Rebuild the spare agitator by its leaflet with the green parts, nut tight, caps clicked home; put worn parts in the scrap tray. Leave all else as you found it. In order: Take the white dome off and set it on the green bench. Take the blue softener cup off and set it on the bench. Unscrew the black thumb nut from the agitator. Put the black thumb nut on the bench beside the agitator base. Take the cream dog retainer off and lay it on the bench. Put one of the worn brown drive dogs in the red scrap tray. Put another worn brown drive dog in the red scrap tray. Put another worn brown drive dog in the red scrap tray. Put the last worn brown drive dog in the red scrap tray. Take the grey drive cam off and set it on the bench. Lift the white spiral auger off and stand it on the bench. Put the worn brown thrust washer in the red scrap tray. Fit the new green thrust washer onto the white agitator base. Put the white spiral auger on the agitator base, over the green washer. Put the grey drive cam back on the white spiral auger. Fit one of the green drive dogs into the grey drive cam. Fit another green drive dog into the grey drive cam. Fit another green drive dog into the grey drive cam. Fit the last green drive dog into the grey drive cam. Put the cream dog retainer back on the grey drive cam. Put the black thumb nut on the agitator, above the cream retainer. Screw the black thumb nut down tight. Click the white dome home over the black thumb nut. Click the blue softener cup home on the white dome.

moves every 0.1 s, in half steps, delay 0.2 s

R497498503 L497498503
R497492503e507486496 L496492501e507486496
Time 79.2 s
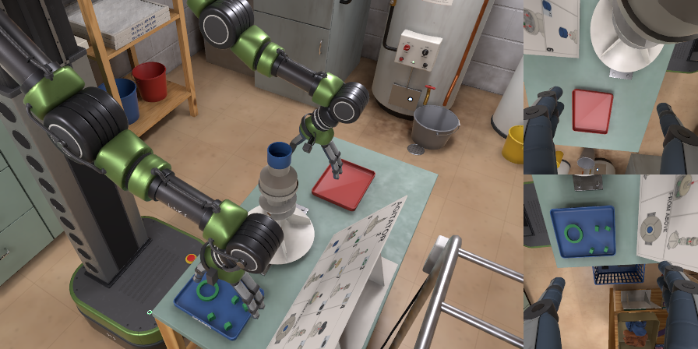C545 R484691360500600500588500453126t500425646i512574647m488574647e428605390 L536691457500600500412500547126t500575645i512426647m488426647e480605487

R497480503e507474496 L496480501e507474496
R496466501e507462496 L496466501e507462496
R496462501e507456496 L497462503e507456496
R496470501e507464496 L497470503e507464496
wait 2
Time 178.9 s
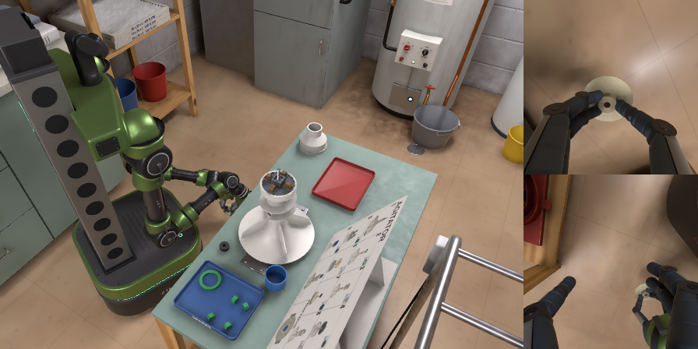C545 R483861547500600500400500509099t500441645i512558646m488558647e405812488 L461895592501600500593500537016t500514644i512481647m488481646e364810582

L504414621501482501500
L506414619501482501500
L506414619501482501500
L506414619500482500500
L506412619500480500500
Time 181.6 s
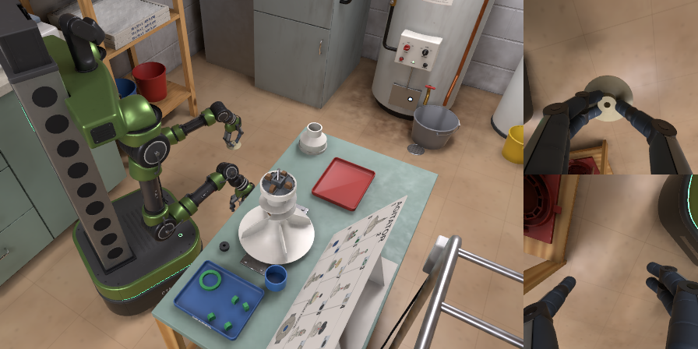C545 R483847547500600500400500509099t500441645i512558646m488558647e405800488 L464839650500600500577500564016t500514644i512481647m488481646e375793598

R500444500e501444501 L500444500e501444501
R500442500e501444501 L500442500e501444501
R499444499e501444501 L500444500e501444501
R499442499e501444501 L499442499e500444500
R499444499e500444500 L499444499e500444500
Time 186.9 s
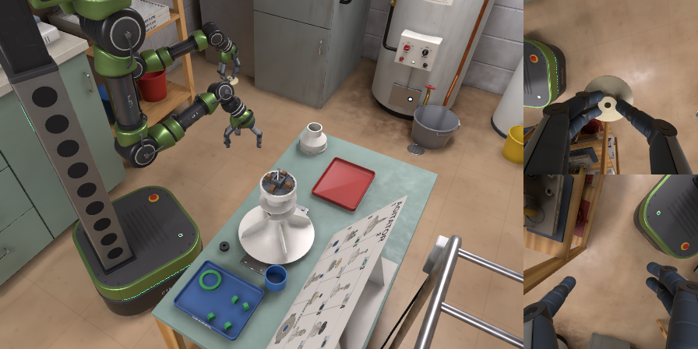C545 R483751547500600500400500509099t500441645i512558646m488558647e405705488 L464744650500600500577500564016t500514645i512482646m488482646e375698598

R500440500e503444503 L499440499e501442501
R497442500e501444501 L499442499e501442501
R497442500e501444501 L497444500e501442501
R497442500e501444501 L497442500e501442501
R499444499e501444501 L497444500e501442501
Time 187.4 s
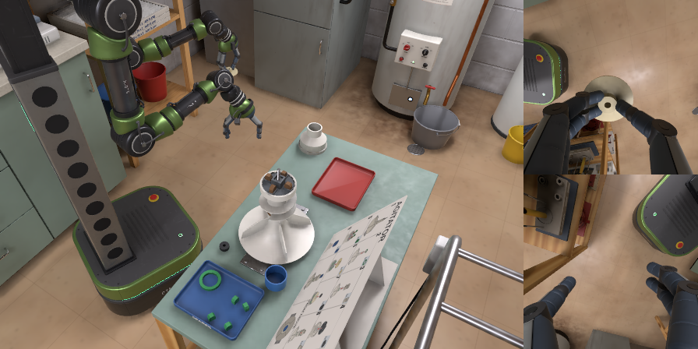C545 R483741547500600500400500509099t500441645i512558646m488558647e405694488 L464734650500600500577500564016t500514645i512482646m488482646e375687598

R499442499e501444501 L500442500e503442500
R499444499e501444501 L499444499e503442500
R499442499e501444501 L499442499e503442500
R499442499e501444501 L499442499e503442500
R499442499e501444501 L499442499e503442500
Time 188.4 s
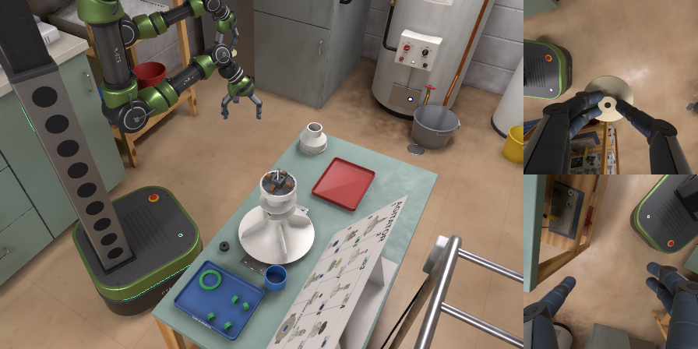C545 R483719547500600500400500509099t500441645i512558646m488558647e405671487 L464711650500600500577500564016t500514645i512482646m488482646e375664598

R497442500e501444501 L497442500e501442501
R499446499e501444501 L499444499e503442500
R499450499e501444501 L499450499e503442500
R499458499e501448501 L499458499e503446500
R499468499e501460501 L499468499e501458501
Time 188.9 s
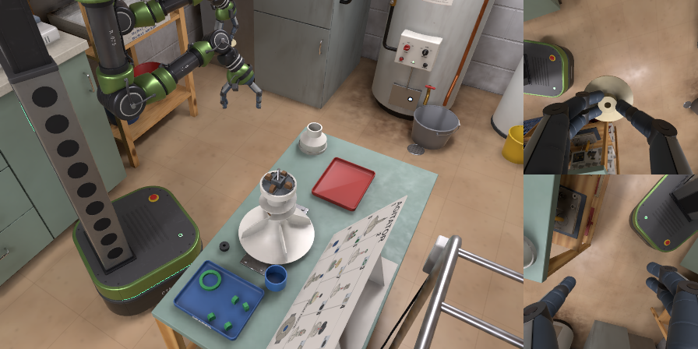C545 R483706548500600500400500509099t500441645i512558646m488558647e405659487 L464699650500600500577500564016t500514645i512482646m488482646e375653598

R499480499e501474501 L499480499e501474501
hold
hold
hold
hold
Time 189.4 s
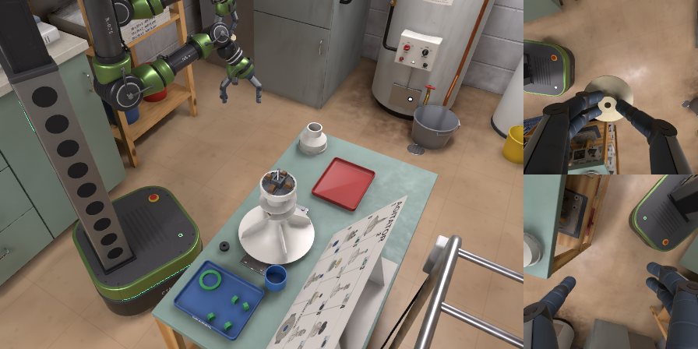C545 R483701548500600500400500509099t500441645i512558646m488558647e405652487 L464694650500600500577500564016t500514645i512482646m488482646e375645598

L497496500 B500500497
B500499490
B499497479
B499495469
B498494461
B498493453
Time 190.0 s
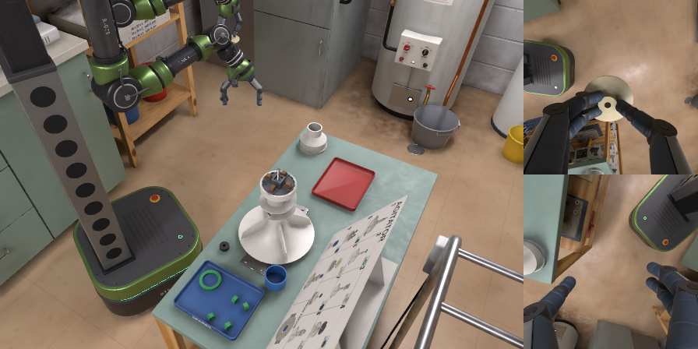C545 R484701542500600500401500513099t500441645i512558646m488558647e404652486 L469694646501600499579500561016t500514645i512482646m488482646e377645597

B498492444
B498491437
B497491431
B496490426
B496489422
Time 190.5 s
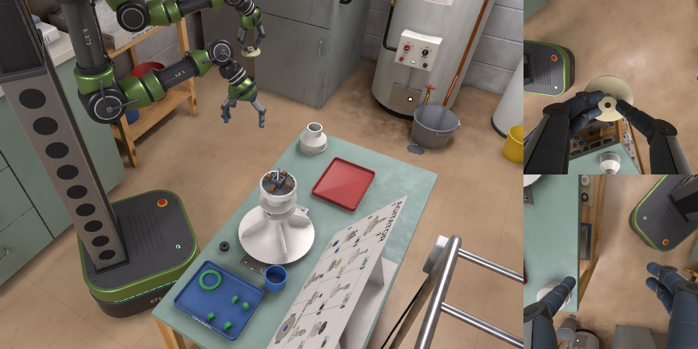C545 R487701517500600500405500530099t500441645i512558646m488558647e397652475 L490694621500600500589500546016t500514645i512482646m488482646e391645589

B496489419
B497489417
B497488416
B496488417
B496489418
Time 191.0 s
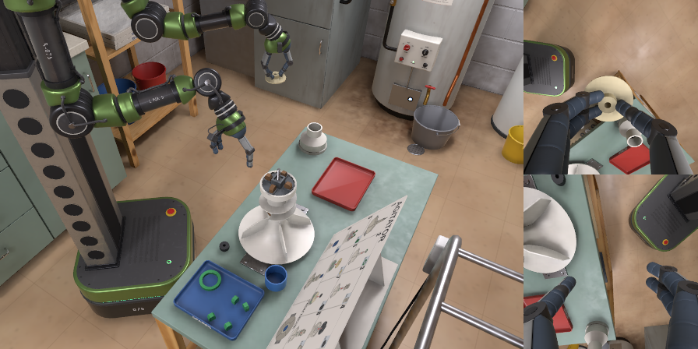C545 R479701471500600500419500559099t500441645i512558646m488558647e383652461 L515694570500600500599500516016t500514645i512482646m488482646e410645572

L497496500 B496489421
B497489424
B497490430
R499498501 B497492435
B498492442
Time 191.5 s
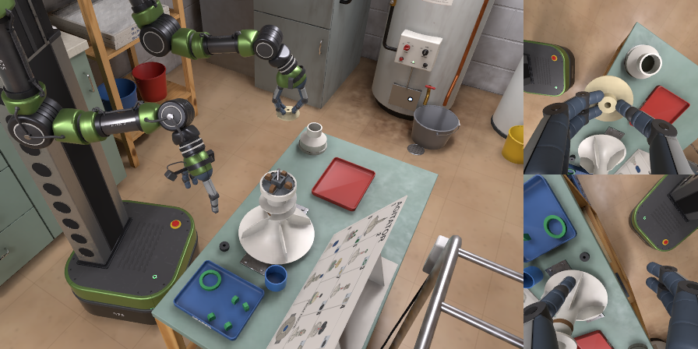C545 R460701433500600500439500579099t500441645i512558646m488558647e364652451 L523693517500600500599500487016t500514645i512482646m488482646e423645550

B498493450
B498494458
B499496467
B500497476
B500498486
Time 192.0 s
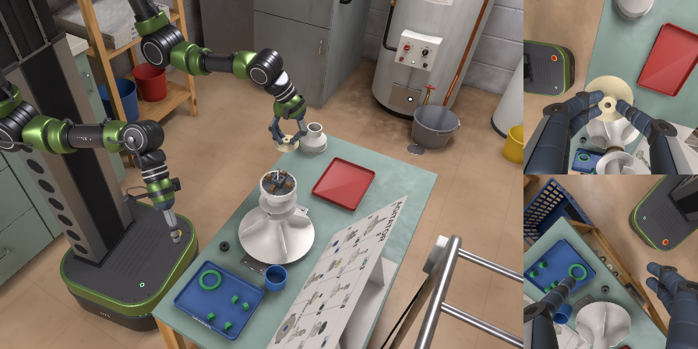C545 R442701413500600500455500590099t500441645i512558646m488558647e351652448 L520693483500600500595500468016t500514645i512482646m488482646e428645533

B501499494
B509500500
B522500501
B535500500
B543500500
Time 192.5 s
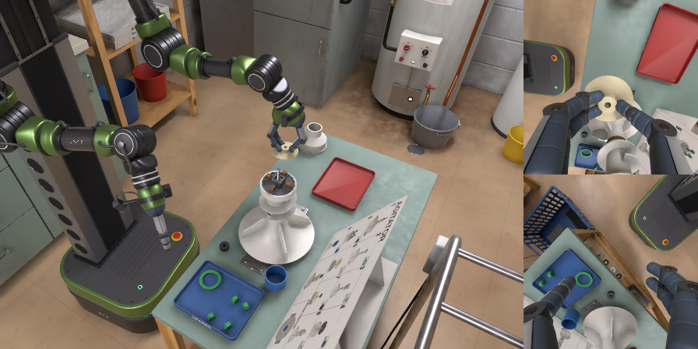C545 R439701409501600500459500591099t500441645i512558646m488558647e349652447 L519693476500600500594500465016t500514645i512482646m488482646e430645528

B547500500
B545500500
B538500500
B527500501
B513500500
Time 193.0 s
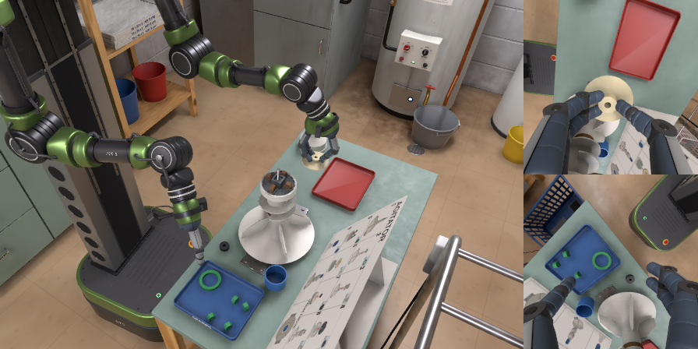C545 R460702400500600500459500591099t500441645i512558646m488558647e369652438 L541694467500600500594500465016t500514645i512482646m488482646e450645519

hold
hold
hold
hold
hold
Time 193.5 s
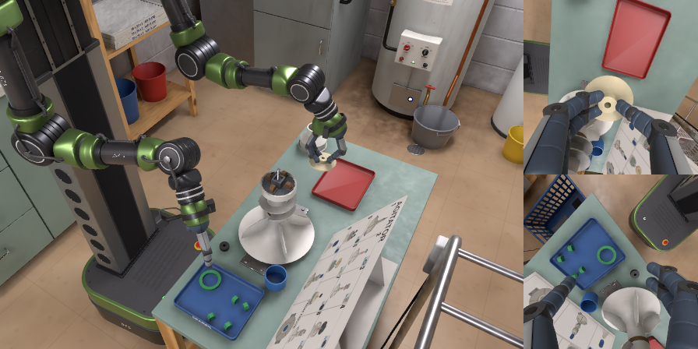C545 R465701398501600500459501591099t500441645i512558646m488558647e374652436 L545693465500600499594500465016t500514645i512482646m488482646e456645517

hold
hold
hold
hold
hold
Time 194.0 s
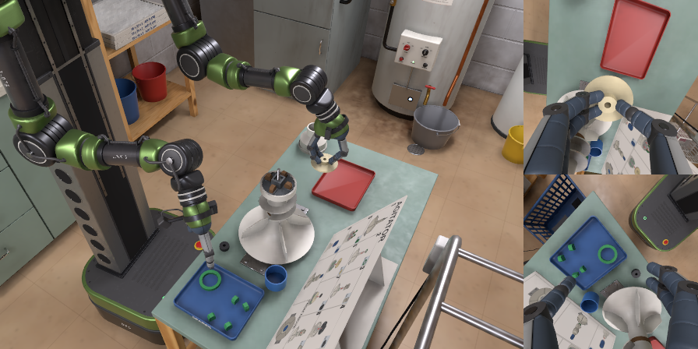C545 R466701397500600500459500591099t500441645i512558646m488558647e375652435 L546694464500600500594500465016t500514645i512482646m488482646e456645516

hold
hold
R500500506500504500500 L500502497
R498506513500510500500 L500512494500502500500
R496542525500518500500 L504554483500504500500
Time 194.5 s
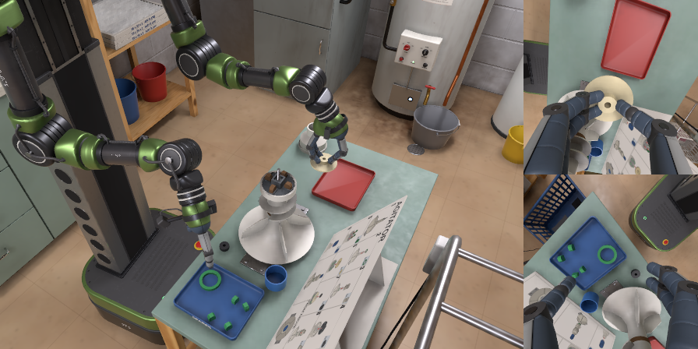C545 R466701397500600500459500591099t500441645i512558646m488558647e375652436 L546694465500600500594500465016t500514645i512482646m488482646e456645516

R497582538500524500500 L507600475500506500500
R498616548500528500500 L510640466500506500500
R499626550500528500500 L511656465500506500500
R498614540500526500500 L511654465499506499500
R496592528500520500500 L510640469500506497500
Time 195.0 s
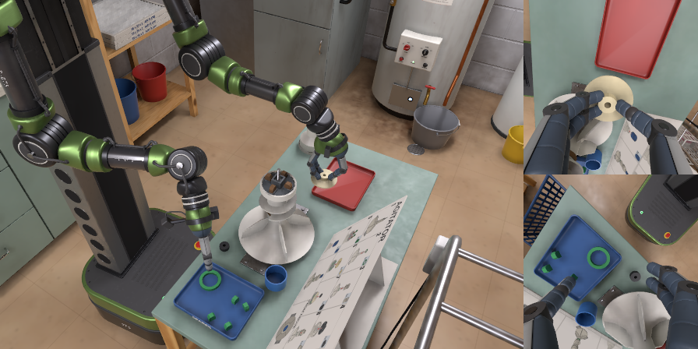C545 R466714404500600500472500596100t500441645i512558646m488558647e375652435 L548710460499600500593501462016t500514645i512482646m488482646e459644514

R495558515 L505610479
R497528508501506499500 L501580489
L496552496499502499500
L496532498
L497516500
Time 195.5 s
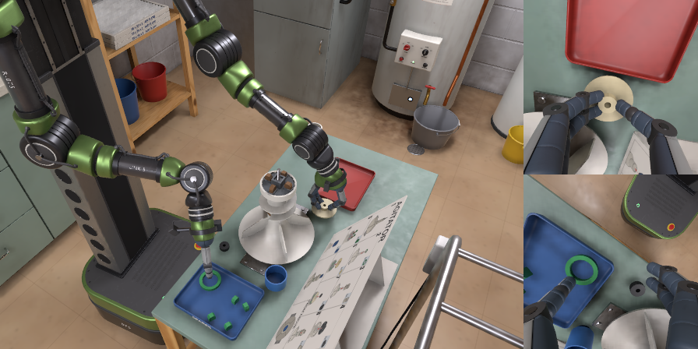C545 R466729408500600500482500598100t500441645i512558646m488558647e379652434 L550733455500600501592501460016t500514645i512482646m488482646e471635505

R499500501
hold
hold
hold
R499516501 Lt500486495i500512496m500513496
R498532504 Lt500495499i500504499m500505499
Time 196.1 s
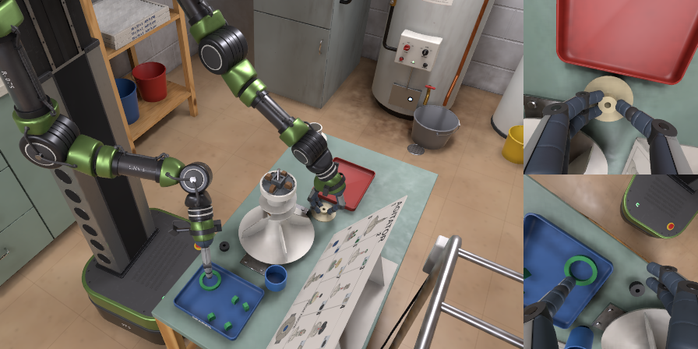C545 R466729408500600500483500598100t500441645i512558646m488558647e379652434 L550737455500600500591500459015t500514645i512482646m488482646e475631502

R498540504 Lt500501500i500499500m500499500
R499538501 Lt500502500i500498500m500498500
R500528492 Lt500503500i500497500m500497500
R502518482 L497498503t500504500i500496500m500496500
R503508473 L497476503t500510500i500492500m500492500
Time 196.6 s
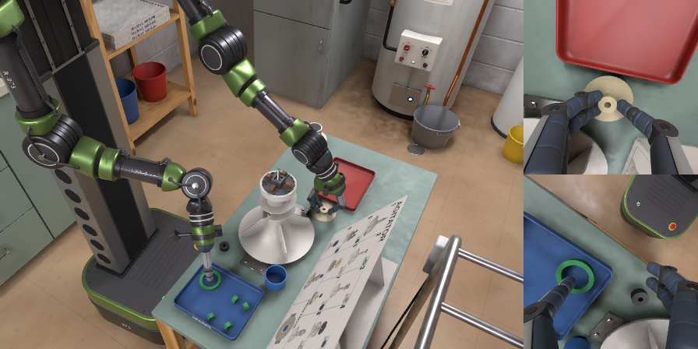C545 R465735408500600500483500598100t500441645i512558646m488558647e381652434 L550737455500600500591500459019t500516645i512480646m488480646e475631502

R503502468 L497446503500498500500t500512500i500492500m500492500
R501496475 L497406503500492500500t500507500i500497500m500497500
R499488487 L496374501500486500500t500502500m500501500
R499470496 L496348501500480500500i500502500
R499456493 L493332501500476500500
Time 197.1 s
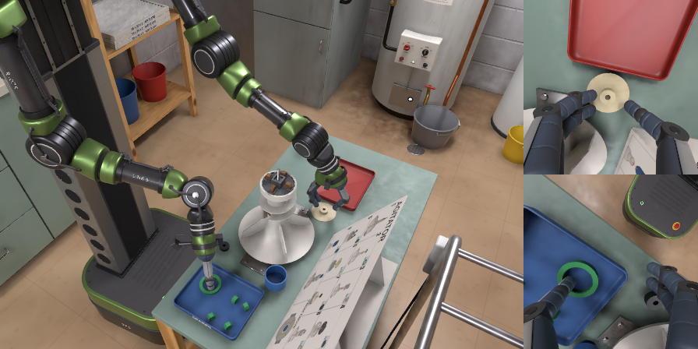C545 R466737403500600501483499598099t500441645i512558646m488558647e383652434 L550728455500600500592500461038t500528645i512473646m488472646e469637506

R504448466 L486330497500474500500
R510452440 L474334489501472501500
R513472428 L453346478501472501500
R511494435 L434356466501472501500
R505504458 L410372455501474501500
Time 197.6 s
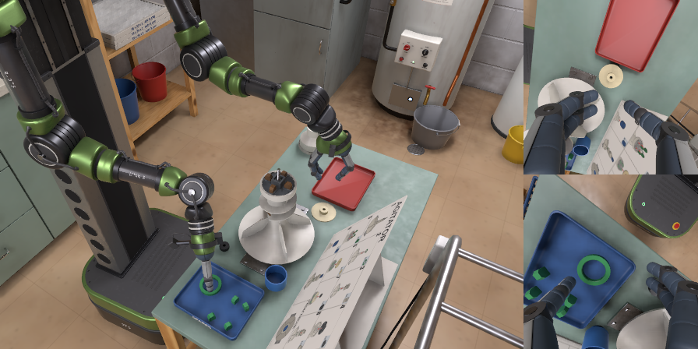C545 R467730399500600500483500598099t500441645i512558646m488558647e382652434 L548699455501600500597499475036t500527645i512475646m488474646e460642510

R502504479500500500500 L391384445501474501500
L377396439500474503500
L375410441500474503500
L398440450501478501500
L427470464501482501500
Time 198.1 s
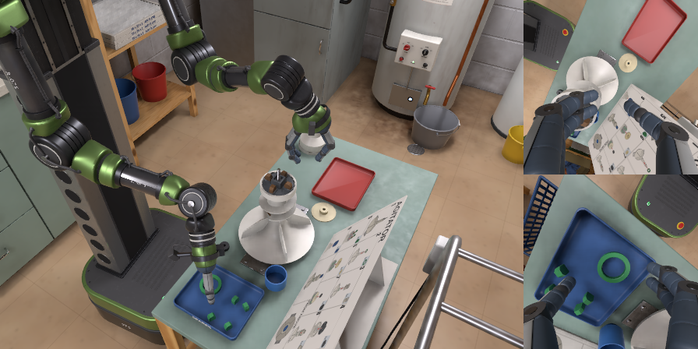C545 R469729390500600501483499598099t500441645i512558646m488558647e385652433 L528672444501600500600499495036t500527645i512475646m488474646e455643506

L459492478
hold
L493500498
L497498503500498500500
L497498503
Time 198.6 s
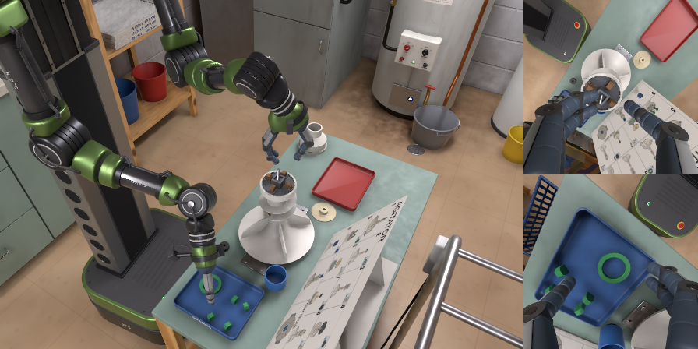C545 R469729390500600501483499598099t500441645i512558646m488558647e386652433 L517667438500600500600500504036t500527645i512475646m488474646e451643502

hold
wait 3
R497498503 L497500503
hold
hold
hold
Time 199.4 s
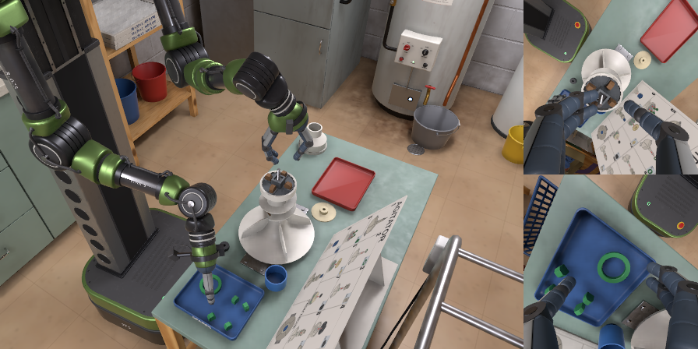C545 R469729390500600501483499598099t500441645i512558646m488558647e385652433 L516667438500600500600500505036t500527645i512475646m488474646e451643502

hold
Lt500490500i500508501m500486501
Lm500485502
Li500508500m500485501
Li500506499m500484500
Lm500484499
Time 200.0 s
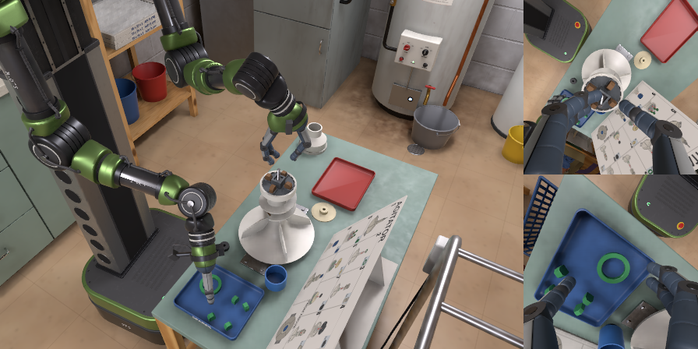C545 R468729390500600501483499598099t500441645i512558646m488558647e385652433 L516667438500600500600500505031t500520645i512480647m488465647e451643502

Li500502500m500484499
Lm500484497
Lm500484497
Lm500484496
Lm500485495
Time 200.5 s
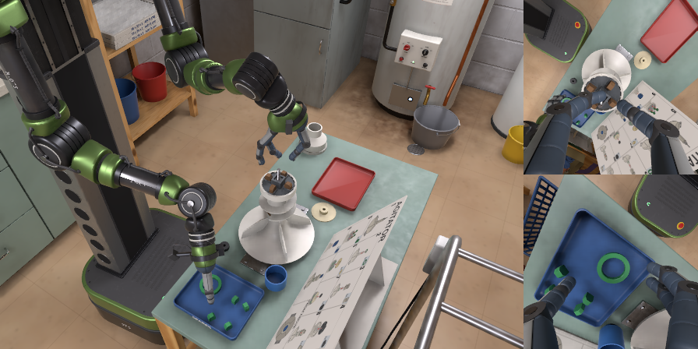C545 R468729390500600501483499598099t500441645i512558646m488558647e385652433 L516667438500600500600500505038t500517645i512485647m488439646e451643502

Lm500485494
Lm500488495
Lm500491497
Lm500494498
R498506504t500509500i500491500m500491500 L499512501
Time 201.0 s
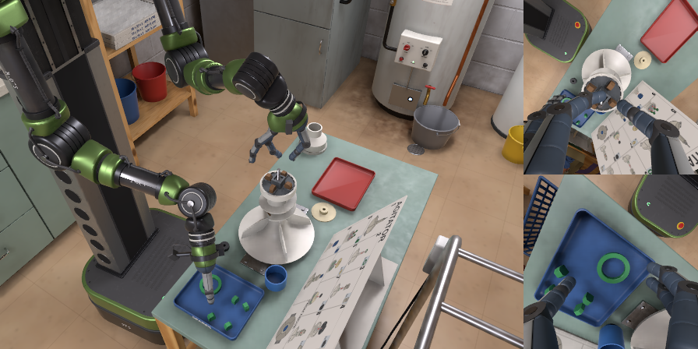C545 R468729390500600501483499598099t500441645i512558646m488558647e385652433 L516667438500600500600500505049t500517645i512485647m488417639e451643502

R498520507t500512500i500487500m500488500 L499536501m500497499
R498528510t500512500i500487500m500488500 L497554503m500497499
R497532508t500501500i500499500m500499500 L500558503m500497499
R497528506t500505500i500496500m500496500 L500556503m500497498
R500528503500500500500t500504500i500496500m500496500 L500552503m500496498
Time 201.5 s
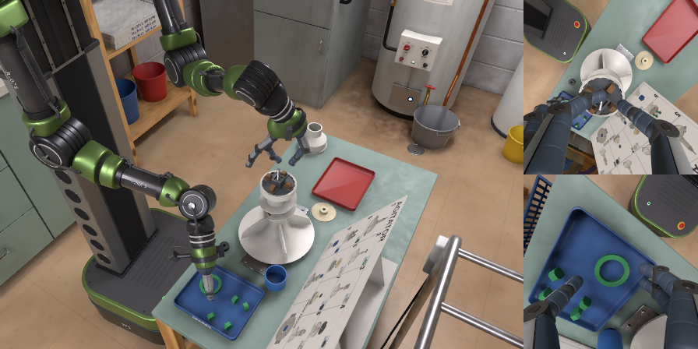C545 R468732391500600501483499598076t500453645i512546646m488546646e386652433 L516673438500600501600500505052t500517645i512485647m488410637e450643503

R500522503t500505500i500495500m500495500 L497542503
Rt500501500i500499500m500499500 L497526503
Rt500505500i500496500m500496500 Lm500497498
R499500501t500502500i500498500m500497500 Lm500497498
Rt500503500i500497500
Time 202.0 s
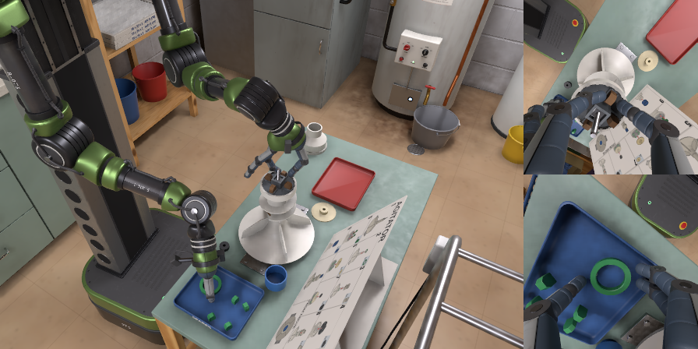C545 R468737392500600501483499599069t500457645i512542646m488543647e387652432 L516681438500600500600500505055t500517645i512485647m488406635e448644505

Rt500499500i500500501 Lm500498499
Ri500500501 Lt500497501i500504500
Rt500499500i500501500 Lt500495500i500507498m500498499
Lt500494499m500497498
Lt500493498i500507497
Lt500493498i500506497m500497497
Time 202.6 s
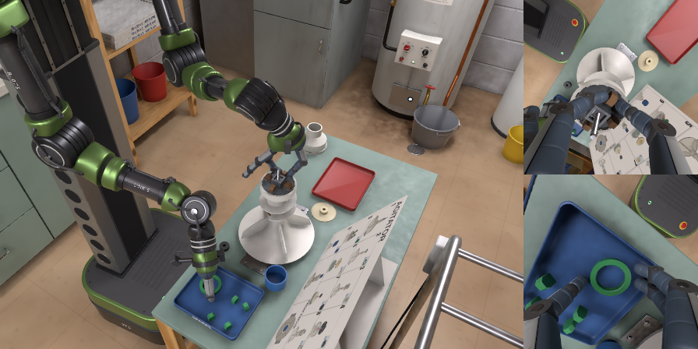C545 R468737392500600501483499598065t500458645i512541647m488540647e387652432 L516682438500600500600500505052t500514645i512489646m488401632e448645505

Lt500493497m500497497
Lt500492497
Lm500499500
Lt500494498i500508497
Lt500495498m500500501
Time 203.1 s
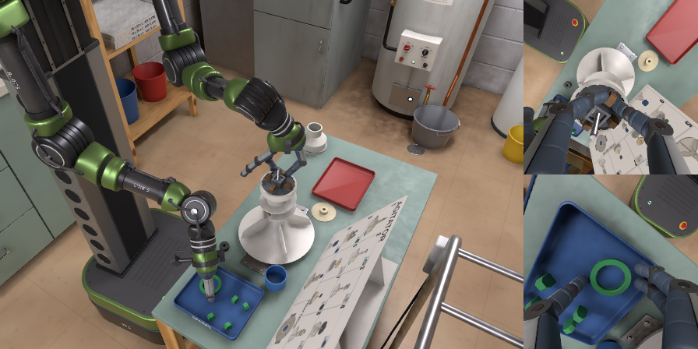C545 R468737392500600501483499598065t500458645i512541647m488540647e387652432 L516682438500600500600500505050t500510644i512489646m488397628e448645505

hold
hold
L499484501
L499468501
L501448504
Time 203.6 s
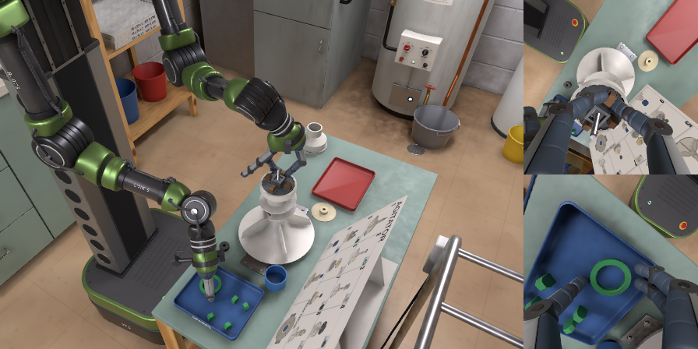C545 R468737392500600501483499598065t500458645i512541647m488540647e387652432 L516682438500600500600500505049t500509644i512488646m488398630e448645505

L508446512
L532484535
L557532562
L578578586
L588600599
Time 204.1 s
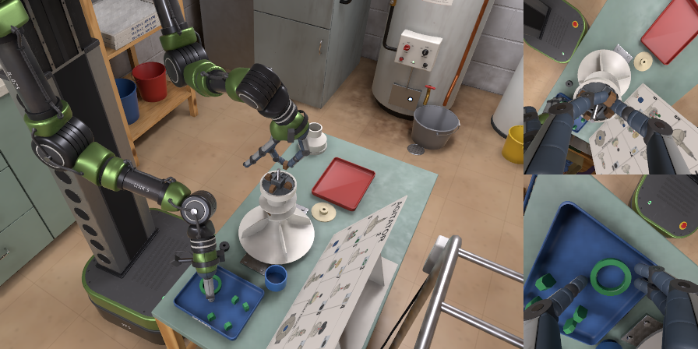C545 R468737392500600501483499598065t500458645i512541647m488540647e387652432 L519675441500600500600500505049t500509644i512488646m488398630e450644505

L593610605
L593614605
L593616602
L588620596499500499500
L571628578
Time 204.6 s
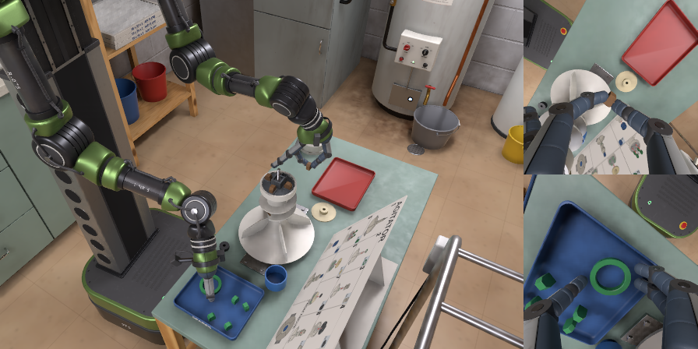C545 R468737392500600501483499598065t500458645i512541647m488540647e387652432 L537695460499600501600501505049t500509644i512488646m488398630e452646513

L551638559
L527636535
L511622517
L500594506
L497566500
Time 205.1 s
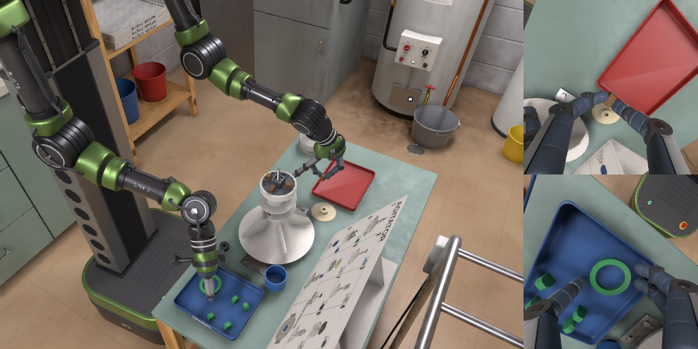C545 R468737392500600501483499599065t500458645i512541647m488540647e387652432 L549722473499600500600501505049t500509644i512488646m488398630e459644515

L497544500
L497530500
L497520500
hold
L499502501
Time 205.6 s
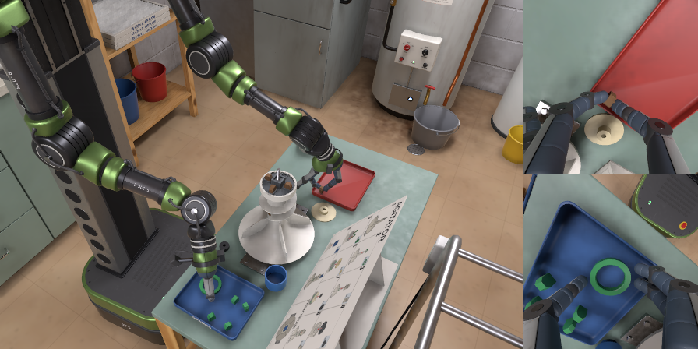C545 R468737392500600501483499598065t500458645i512541647m488540647e387652432 L549734474500600500600500505049t500509644i512488646m488398630e464641512

hold
hold
hold
Lt500504500i500497499m500498498
hold
Lt500503499
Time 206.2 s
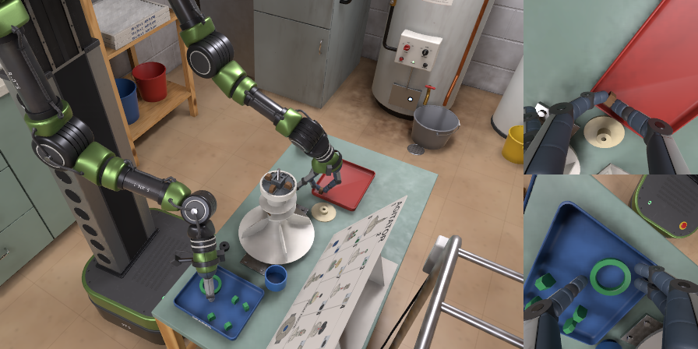C545 R468737392500600501483499598065t500458645i512541647m488540647e387652432 L549735474500600500600500505049t500509644i512488646m488398630e465641512

Lt500502499i500496500
Lt500502501i500497501
Lt500502502i500499501
hold
Lt500501501i500500501
Li500500501
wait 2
L500476500
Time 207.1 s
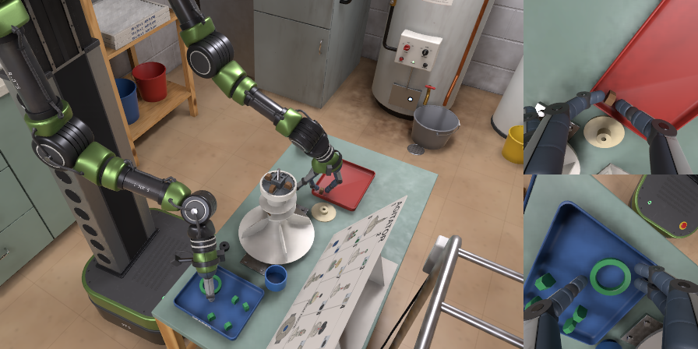C545 R468737392500600501483499598065t500458645i512541647m488540647e387652432 L549735474500600500600500505058t500515645i512483647m488399630e465641512

L500450500
L499418501
L496394501
L496366498
L493346495
L484340485
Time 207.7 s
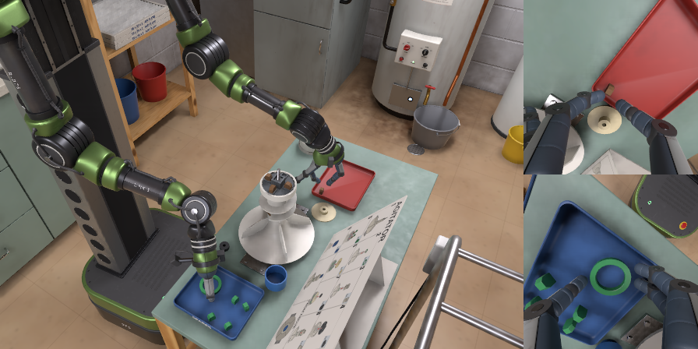C545 R468737392500600501483499598065t500458645i512541647m488540647e387652432 L550727473500600500600500505057t500515645i512483647m488399630e460643515

L472344472
L453362448
L435378429
L417394406
L406406391
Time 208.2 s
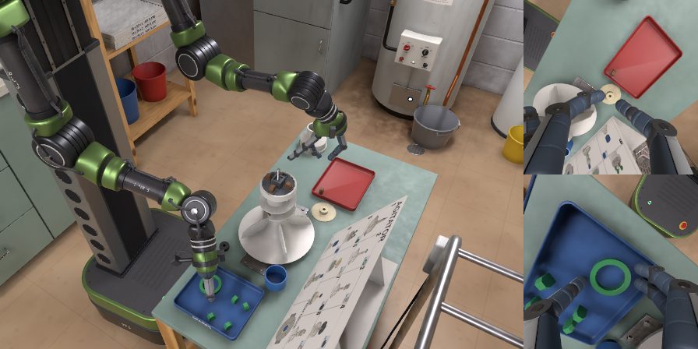C545 R468737392500600501483499599065t500458645i512541647m488540647e387652432 L546695469501600500600500505057t500515645i512483647m488398630e456645516

L396412381
L394416378
L392416376
L395422379
L404446392
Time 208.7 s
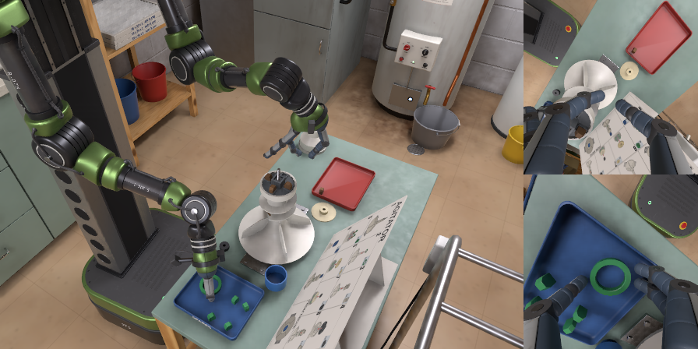C545 R468737392500600501483499599065t500458645i512541647m488540647e387652432 L528675448500600500600500505057t500515645i512483647m488398630e453644507

L421478410
L446526441
L469562469
L488572490
L496564501
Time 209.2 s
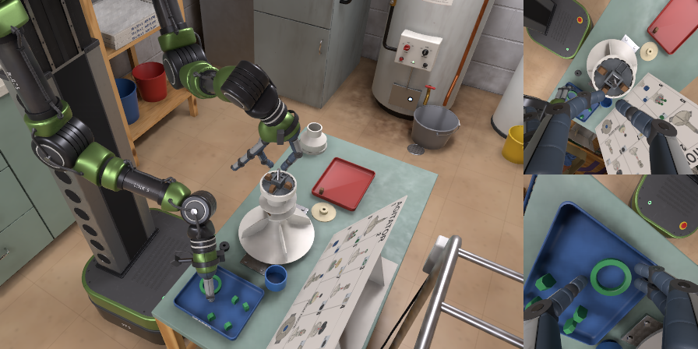C545 R468737392500600501483499598065t500458645i512541647m488540647e387652432 L511666429500600500600500505058t500515645i512483647m488398630e450640496

L500552503
L498544504
L499530501
L499516501
hold
